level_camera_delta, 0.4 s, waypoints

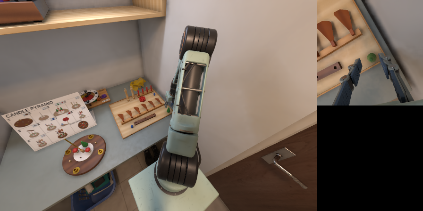R 92 679 614, -8 97 25, 96 1 29, 48. Base. Camera 789, 0 74 67, 100 0 0

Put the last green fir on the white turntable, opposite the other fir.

R500523501500500500500 B500499500
